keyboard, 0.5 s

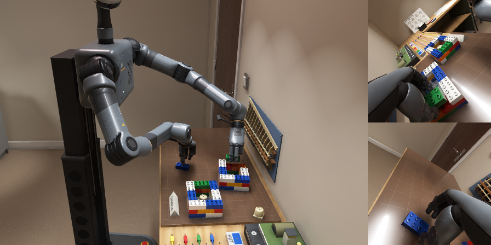R 19 760 1301, 0 100 0, 35 1 94, 42, tips 17 17 124, 26 76 125, 6 76 125, -13 40 66. L 237 720 1264, 1 100 0, 8 0 100, 28, tips 17 -24 123, 26 -69 124, 6 -69 124, -13 -41 58. Base. Camera 825, 1 40 92, 100 -2 0

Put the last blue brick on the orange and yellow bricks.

R> a1 f13 s1 L> d3 f12 s1 j1 x15
